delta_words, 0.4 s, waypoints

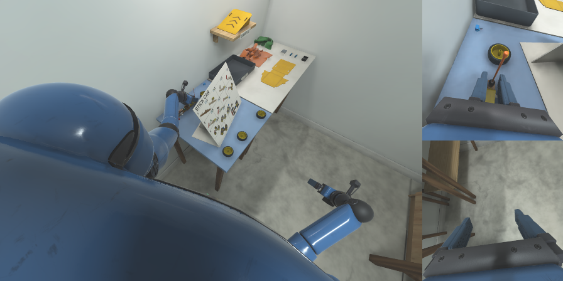R 558 740 158, 17 83 53, 86 14 -49, 94. L -118 724 776, 48 65 59, 77 0 -63, 25. Base. Camera 1556, 0 86 51, 100 0 0

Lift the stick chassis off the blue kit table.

R right 0 L left 8 up 92 near 11 tipaway 6 cw 17 tipleft 16 open 35 B500500500
